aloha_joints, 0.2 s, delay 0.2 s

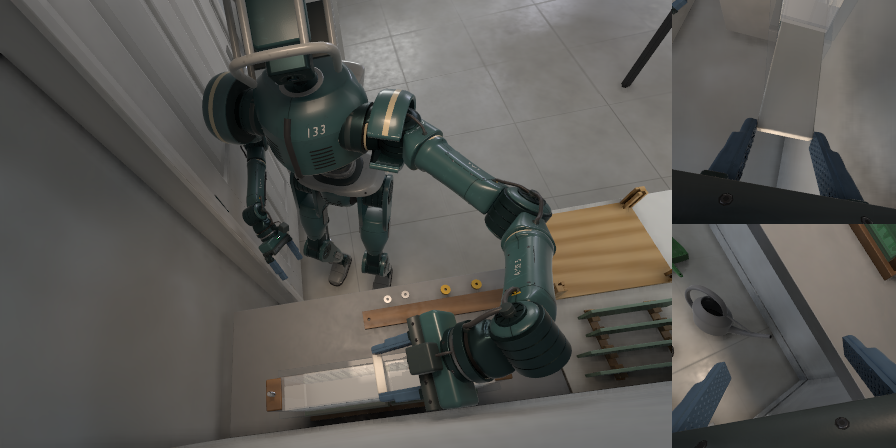R joints -27 18 -18 122 -145 51 -90, 292 -73 46, 42 60 -68, 83 5 56, 110. L joints 95 59 -59 68 -62 92 136, 546 334 535, 33 -68 -65, 90 44 0, 52. Torso joints 484. Base. Camera 587 364 1076, -41 -29 -87, -33 93 -16
[1.666, 1.022, -1.028, 1.185, -1.088, 1.597, 2.365, 0.48, -0.479, 0.315, -0.314, 2.127, -2.526, 0.886, -1.575, 1.00, 0.484, 0.000, 0.000, 0.000]

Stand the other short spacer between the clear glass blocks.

[1.494, 1.110, -1.035, 1.312, -1.058, 1.459, 2.302, 0.37, -0.479, 0.315, -0.314, 2.127, -2.526, 0.886, -1.575, 1.00, 0.484, 0.000, 0.000, 0.000]
